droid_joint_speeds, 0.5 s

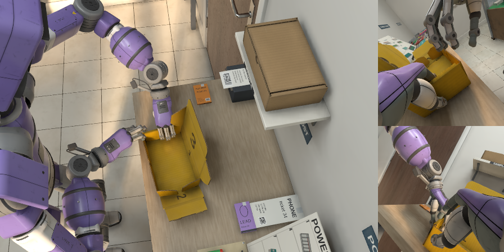R joints 37 32 -90 130 -44 -65 82, 290 76 93, 45 39 -80, 75 33 58, 47, tips 15 22 125, 21 72 126, 4 95 126, -13 72 122. L joints 75 53 -93 98 -68 38 114, 394 115 28, 1 -12 -99, -4 99 -12, 10, tips 15 -44 124, 22 -68 126, 4 -69 125, -13 -66 122. Torso joints 511. Base. Camera 392 -522 1214, 7 47 -88, 98 -18 -2

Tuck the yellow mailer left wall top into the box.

[0.00, 0.01, 0.00, 0.01, 0.00, 0.00, 0.00, 0.62, 0.000, 0.000, 0.000, 0.000, 0.000, 0.000, 0.000, -0.029, 0.000, 0.000, 0.000, 0.000, 0.00, 0.00, 0.00, 0.00, 0.00, 0.00, 0.00, 0.91, 0.000, 0.000, 0.000, -0.002, 0.001, 0.000, 0.000, 0.000, 0.000, 0.000, 0.000, 0.000, 0.000, 0.000, 0.000, 0.000]
